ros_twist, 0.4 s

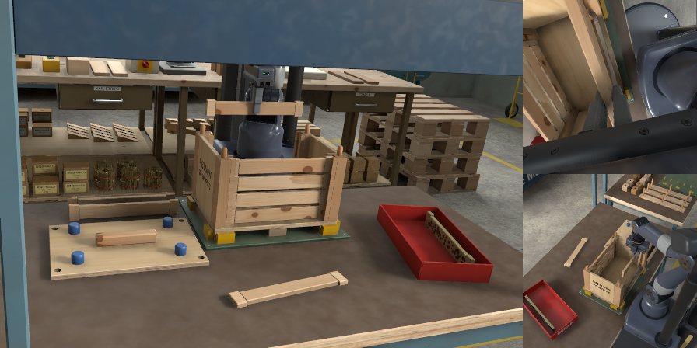R 253 -103 284, 0 1 -100, -100 1 0, 11. Base. Camera 1649 -642 635, -87 36 -34, 35 93 10

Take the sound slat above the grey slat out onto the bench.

twist: {linear: {x: -0.030, y: -0.218, z: 0.006}, angular: {x: 0.00, y: 0.00, z: 0.00}}
gripper: {position: 0.000}
cmd_vel: {linear: {x: 0.000, y: 0.000}, angular: {z: 0.000}}
